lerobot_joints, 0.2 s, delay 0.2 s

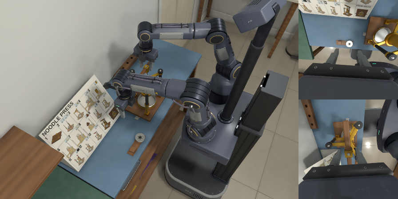R joints -67 45 -43 64 12 91 117, 428 77 1127, -1 0 -100, -100 -4 1, 44. L joints -21 6 -29 97 -17 76 -4, 397 323 1070, 0 0 -100, 0 -100 0, 60. Torso joints 499. Base. Camera -28 857 2077, 29 -51 -81, -87 -48 -1
{"right_j1.pos": -66.7, "right_j2.pos": 45.2, "right_j3.pos": -43.2, "right_j4.pos": 64.3, "right_j5.pos": 11.8, "right_j6.pos": 90.8, "right_j7.pos": 117.0, "right_grip.pos": 40, "left_j1.pos": -21.3, "left_j2.pos": 6.1, "left_j3.pos": -28.9, "left_j4.pos": 96.7, "left_j5.pos": -17.5, "left_j6.pos": 76.0, "left_j7.pos": -3.6, "left_grip.pos": 55, "t1.pos": 498.6, "forward.pos": 0.0, "left.pos": 0.0, "turn_left.pos": 0.0}

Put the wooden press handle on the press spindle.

{"right_j1.pos": -66.8, "right_j2.pos": 45.1, "right_j3.pos": -43.3, "right_j4.pos": 64.0, "right_j5.pos": 11.8, "right_j6.pos": 91.1, "right_j7.pos": 117.1, "right_grip.pos": 40, "left_j1.pos": -21.3, "left_j2.pos": 6.1, "left_j3.pos": -28.9, "left_j4.pos": 96.7, "left_j5.pos": -17.5, "left_j6.pos": 76.0, "left_j7.pos": -3.6, "left_grip.pos": 55, "t1.pos": 498.7, "forward.pos": 0.0, "left.pos": 0.0, "turn_left.pos": 0.0}
